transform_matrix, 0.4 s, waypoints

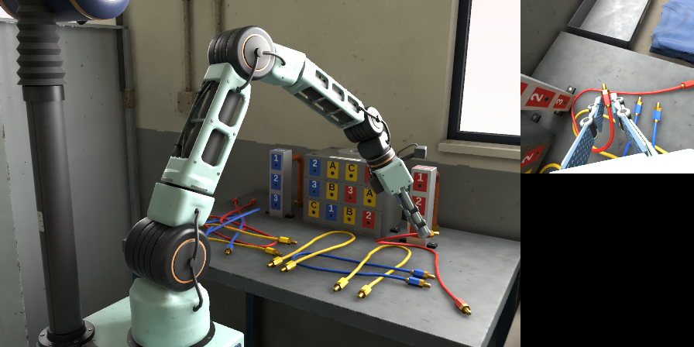R 591 -249 95, 32 -41 -85, -79 -61 0, 17. Base. Camera -515 -555 474, 80 55 -23, 56 -83 0
matrix: 0.519 -0.793 0.320 0.591 -0.677 -0.610 -0.413 -0.249 0.522 -0.002 -0.853 0.095; gripper: 0.017
base: 0.000 0.000 0.000

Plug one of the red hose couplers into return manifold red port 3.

matrix: 0.702 -0.569 0.427 0.615 -0.486 -0.822 -0.297 -0.233 0.520 0.001 -0.854 0.083; gripper: 0.000
